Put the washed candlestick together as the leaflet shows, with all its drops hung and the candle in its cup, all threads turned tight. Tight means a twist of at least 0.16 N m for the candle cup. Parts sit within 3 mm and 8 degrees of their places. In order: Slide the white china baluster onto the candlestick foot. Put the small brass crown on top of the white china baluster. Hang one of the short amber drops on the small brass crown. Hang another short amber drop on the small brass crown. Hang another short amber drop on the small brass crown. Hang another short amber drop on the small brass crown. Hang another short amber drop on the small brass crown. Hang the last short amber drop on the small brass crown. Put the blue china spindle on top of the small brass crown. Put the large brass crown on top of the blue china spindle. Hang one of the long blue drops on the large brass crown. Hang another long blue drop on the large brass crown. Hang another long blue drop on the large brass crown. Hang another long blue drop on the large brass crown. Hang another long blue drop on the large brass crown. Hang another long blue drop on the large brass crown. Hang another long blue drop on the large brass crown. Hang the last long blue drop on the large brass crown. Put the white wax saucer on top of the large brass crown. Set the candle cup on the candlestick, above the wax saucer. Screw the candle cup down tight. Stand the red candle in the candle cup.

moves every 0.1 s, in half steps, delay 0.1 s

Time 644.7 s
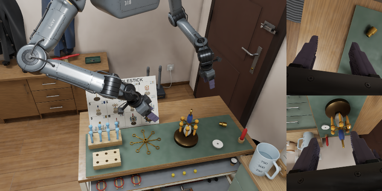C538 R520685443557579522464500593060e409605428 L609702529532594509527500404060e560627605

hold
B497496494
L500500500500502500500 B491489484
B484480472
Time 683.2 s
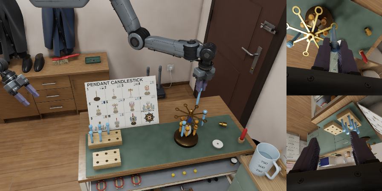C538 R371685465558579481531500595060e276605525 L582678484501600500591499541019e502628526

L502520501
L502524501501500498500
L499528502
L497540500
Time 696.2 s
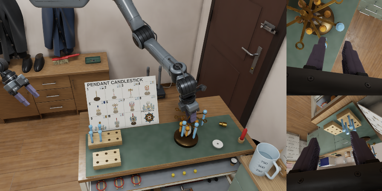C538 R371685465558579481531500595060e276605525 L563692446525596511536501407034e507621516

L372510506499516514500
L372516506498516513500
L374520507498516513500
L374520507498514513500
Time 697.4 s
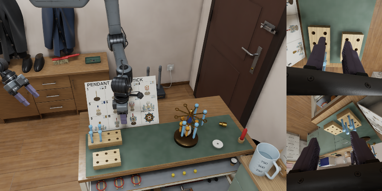C538 R371685465558579481531500595060e276605525 L481703452503600501504501400034e470638539

L382518506498508506500
L391518508498504506500
L415512506
L445506503499502502500
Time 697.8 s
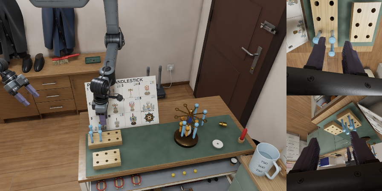C538 R371685465558579481531500595060e276605525 L456707454500600500500500400034e466639542

L474502501
hold
hold
hold
L500518500
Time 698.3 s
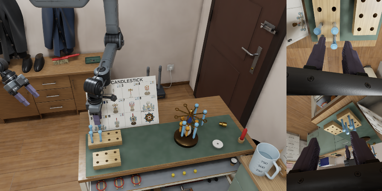C538 R371685465558579480531500595060e276605525 L451708454499600499499499400034e466639542

L501538498502500501500e499500492
L501556498e498498486
L500568497e503498480
L501564498500500500500e506498479
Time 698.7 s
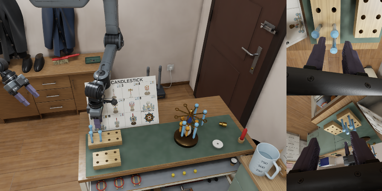C538 R371685465558579480532500595060e276605525 L451715453498600500499500400034e466639540

L501550498e504498481
L497536500
L500526500
L500514500
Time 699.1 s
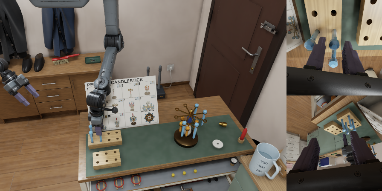C538 R371685465558579480532500595060e276605525 L451727453498600500499500400034e467638535

hold
hold
L500500500500500500476
hold
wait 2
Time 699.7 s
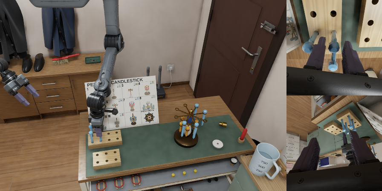C538 R371685465558579481531500595060e276605525 L451729453498600500499500400034e467638535

hold
hold
hold
hold
L500480500
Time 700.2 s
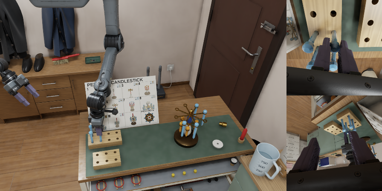C538 R371685465558579481531500595060e276605525 L451729453498600500499500400019e467638535

L502460501
L502448501
L507440500502498501500
L533432503502488501500
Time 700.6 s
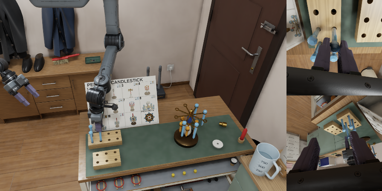C538 R371685465558579481531500595060e276605525 L451720453498600500499500400019e467638538

L564426505500478500500
L588428509500472500500
L603432510501466498500
L610436511501464498500
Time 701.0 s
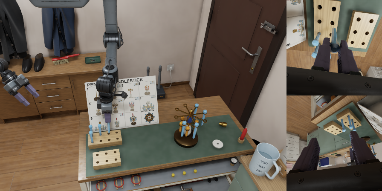C538 R371685465558579481531500595060e276605525 L469702455498600499520500402019e463639545

L616440510501462498500
L617444511501460498500
L620446511501460498500
L619450512501460498500
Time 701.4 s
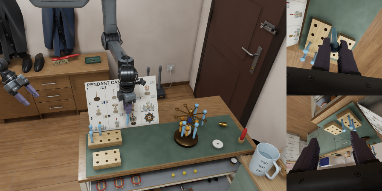C538 R371685465558579480531500595060e276605525 L495689458498600500548500412019e462639541

L620452511501460498500
L623454510501460498500
L623458510501460498500
L624462511501460498500
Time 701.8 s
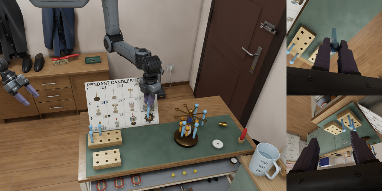C538 R371685465558579480532500595060e276605525 L518680460499600500569501428019e467638535

L622468512501460498500
L617480511500462497500
L603494510500466497500
L567512508501476498500
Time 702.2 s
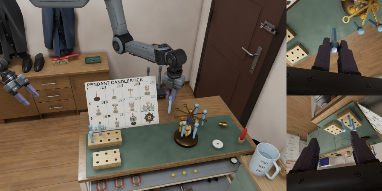C538 R371685465558579480532500595060e276605525 L544675462500600500587500451019e480635527

L533524503500488500500
L509520502
hold
L500500500
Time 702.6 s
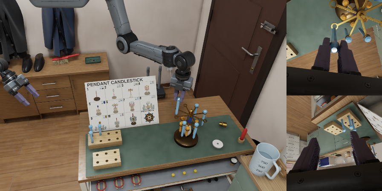C538 R371685465558579481532500595060e276605525 L551678463499600500591500459019e486633524

hold
L500502500
L500510500501500498500
L500520500502500497500
L502524501
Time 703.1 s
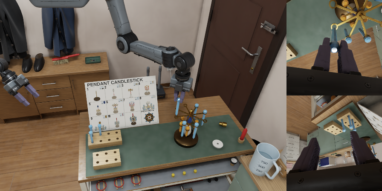C538 R371685465558579480531500595060e276605525 L551680463500600501591500459019e486633525

L502528501
L500540500
L499554502
L499562502
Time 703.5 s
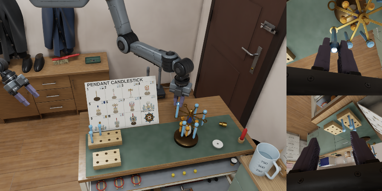C538 R371685465558579480531500595060e276605525 L552688463501600501591500459019e487633526

L499564502
L500562500
L500554500
L501538498
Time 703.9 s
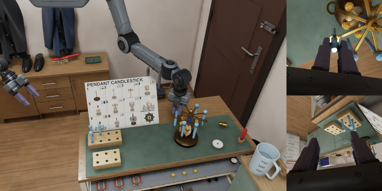C538 R371685465558579480532500595060e276605525 L551702463501600501591500459019e487633526

L501524498
L500510500
hold
hold
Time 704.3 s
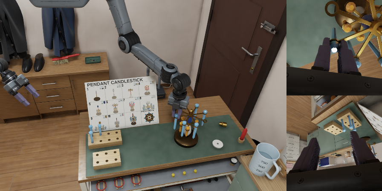C538 R371685465558579480531500595060e276605525 L551706463501600501591499459019e488633525

L500500500500500500515
hold
hold
hold
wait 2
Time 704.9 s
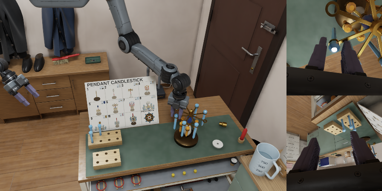C538 R371685465558579481531500595060e276605525 L551706463501600501591499459034e488633525

L500490500
L500472500
L500454500500500500508
L497442500500502500500
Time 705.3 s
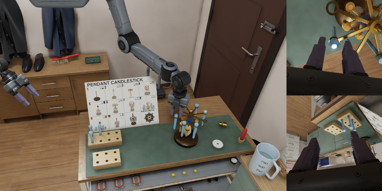C538 R371685465558579481531500595060e276605525 L551702463501600501591499459041e488633526

L477446500500512497500
L444462501499528494500
L413482502500544493500
L392498501500554490500
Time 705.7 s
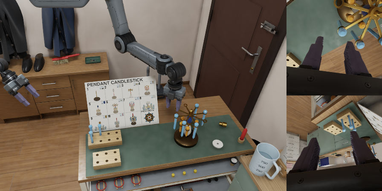C538 R371685465558579481531500595060e276605525 L543692463505600500584496446042e483635530

L380512502501558488500
L378518503503558490500
L380520502504556488500
L380524502504554488500
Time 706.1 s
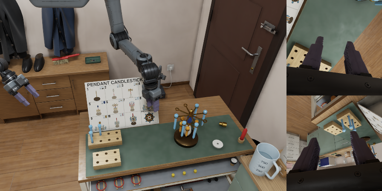C538 R371685465558579481531500595060e276605525 L518694464513599498553491415042e474638546

L380526502504552491500
L379526501504548491500
L379526501506544489500
L379528504507542490500
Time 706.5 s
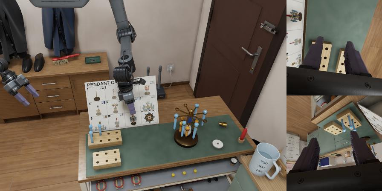C538 R371685465558579481531500595060e276605525 L491699464521598495516491402042e482636557

L380528502506538492500
L380528502506534492500
L382524503506530495500
L385522503505522496500
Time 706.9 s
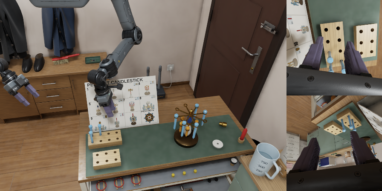C538 R371685465558579480532500595060e276605525 L461705465526596493485496401042e491635546

L403518502502514497500
L432510501501508498500
L462504501
L484502501
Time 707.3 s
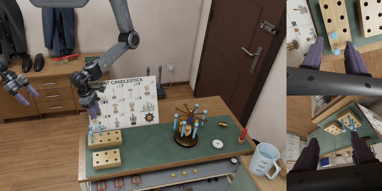C538 R371685465558579480532500595060e276605525 L446708466528596492478498402042e488635538

hold
hold
hold
L504518498
L511538496
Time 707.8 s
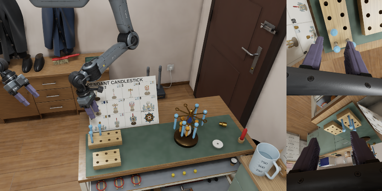C538 R371685465558579481531500595060e276605525 L445708466527596492478498402042e487636538

L516554495e496500492
L520564493502500501500
L516562495
L514550495
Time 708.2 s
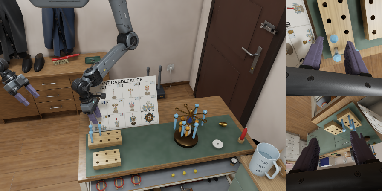C538 R371685465558579480532500595060e276605525 L448719465527596493478499402042e485636536

L511536498
L508524499
L504512498
hold
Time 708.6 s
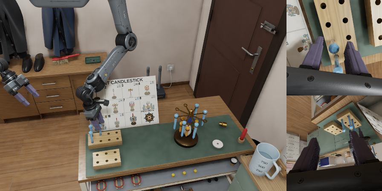C538 R371685465558579480532500595060e276605525 L450728464527596493478499402042e484636533

hold
L500500500500500500468
L500500500
hold
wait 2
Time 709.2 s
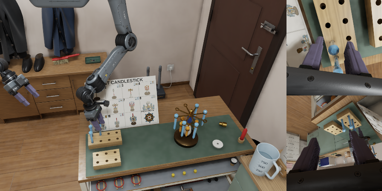C538 R371685465558579481531500595060e276605525 L450728464527596493478499402041e484636533

hold
hold
hold
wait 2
L500480500
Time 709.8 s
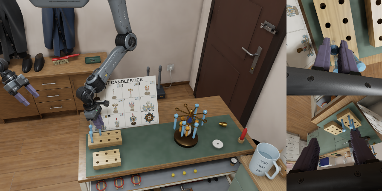C538 R371685465558579480531500595060e276605525 L450728464527596493478499402019e484636533

L502460501
L504446501
L512440501
L538434506500494500500
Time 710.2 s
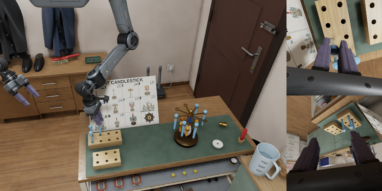C538 R371685465558579481531500595060e276605525 L451719464527596493478499402019e486635536

L569432515500486500500
L597434521501482498500
L609438522503480500500
L616442523503480500500
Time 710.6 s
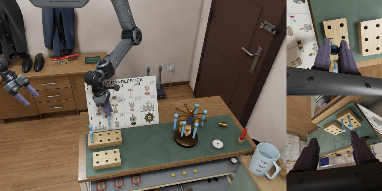C538 R371685465558579481531500595060e276605525 L467704467527596496488499401019e491635548

L619446525501480498500
L621448526501478498500
L621452526501476498500
L622454525501478498500
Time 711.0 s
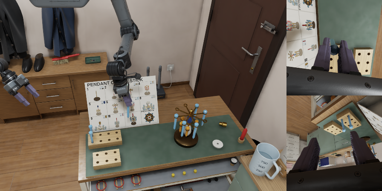C538 R371685465558579481531500595060e276605525 L493692473527596501504500400019e487634561

L622456525501478498500
L622458525500478497500
L625462524500478497500
L626464525501476498500
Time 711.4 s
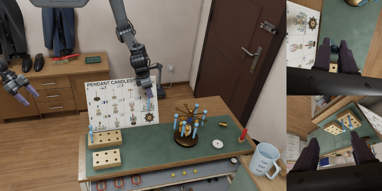C538 R371685465558579480531500595060e276605525 L520682478527596505521500402019e481636562

L625466524502476497500
L627468524501478496500
L626474525501478496500
L619486525501478498500
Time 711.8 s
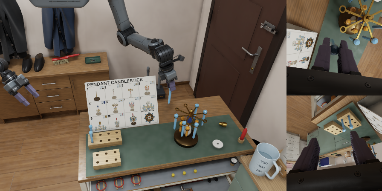C538 R371685465558579480532500595060e276605525 L548675484527596511537500407019e484636554

L607498521501480498500
L573514513500486497500
L538524506500492497500
L512520504
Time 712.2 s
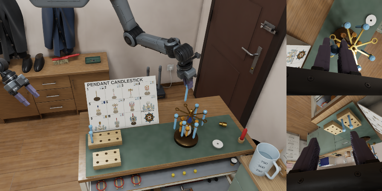C538 R371685465558579480531500595060e276605525 L568676487527595515549500413019e494634547

L503508500
hold
hold
L500510500
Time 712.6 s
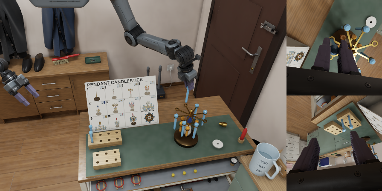C538 R371685465558579481531500595060e276605525 L569678488527595515549500413019e495633547

L501520498500500503500
L501526498
L501528498
L499540502
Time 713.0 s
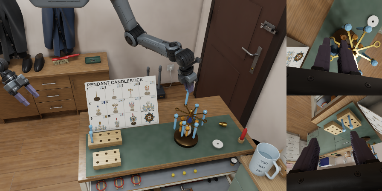C538 R371685465558579480532500595060e276605525 L569682487526595515549501413019e495633547

L500552500
L498562499
L500566500
L499562502e501500498
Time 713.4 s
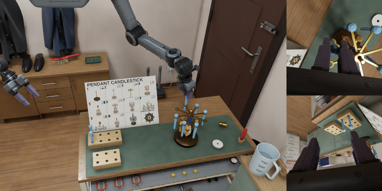C538 R371685465558579480531500595060e276605525 L569694487526595515550501413019e497633548

L500554500
L498540499
L500522500
L500510500
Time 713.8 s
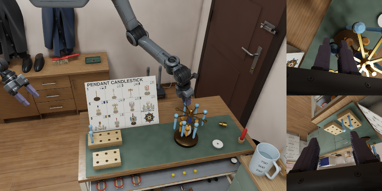C538 R371685465558579480532500595060e276605525 L569705487526595515549501413019e498632547

hold
hold
hold
L500500500500500500515
hold
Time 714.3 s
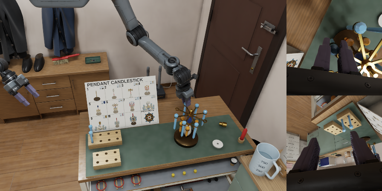C538 R371685465558579481531500595060e276605525 L569706487526595515549500413019e498632546

hold
hold
hold
hold
L497490498
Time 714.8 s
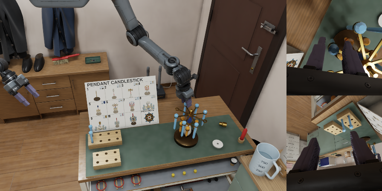C538 R371685465558579480531500595060e276605525 L569706487526595515549500413034e498632546

L491472496
L485456494500502500508
L480446490500504500500
L456450485500516503500
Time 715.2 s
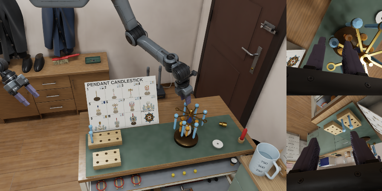C538 R371685465558579481531500595060e276605525 L566698486526595515548500412034e496633548

L423464476500536507500
L395484473499554512500
L382500471499564512500
L376510469498566509500
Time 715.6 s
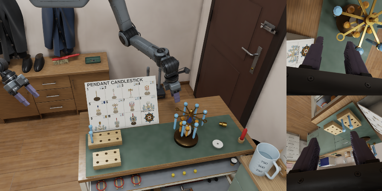C538 R371685465558579481531500595060e276605525 L548692481524597506519501402042e487636552

L373514469497566508500
L373518469495564506500
L373520469495564504500
L375522470494562501500e503492542
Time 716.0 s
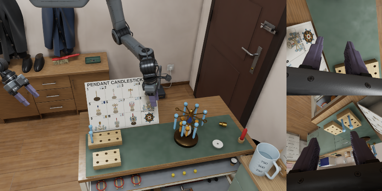C538 R371685465558579481531500595060e276605525 L520695474519598493470499405042e476637559

L375522470494560498500e527488538
L375524470494558498500e552484524
L375524470494554498500e569482505
L373524472492550497500e574484481
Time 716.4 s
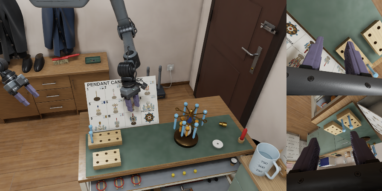C538 R371685465558579480531500595060e276605525 L493699468515597481431497427042e482634567

L372524473494546495500e571486459
L374522475494542495500e555490437
L375522473494538495500e535496424
L379522474496532495500
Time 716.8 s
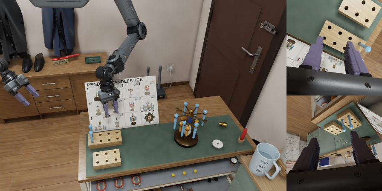C538 R371685465558579480532500595060e276605525 L464704462511595472411497455042e498631558

L384518475496524495500
L401512478497516498500
L428510486498508499500
L458506493500504500500
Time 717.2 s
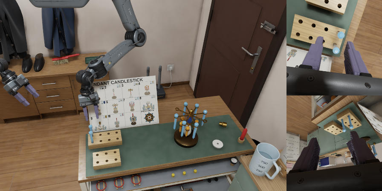C538 R371685465558579480532500595060e276605525 L441708457510594468405500470042e497632540

hold
hold
hold
hold
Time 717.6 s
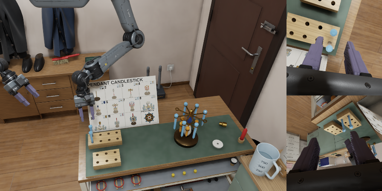C538 R371685465558579481531500595060e276605525 L437708457510594468404500471042e494633536

L502518494
L504536488
L506554482499500502500e481506488
L506564479e475506483
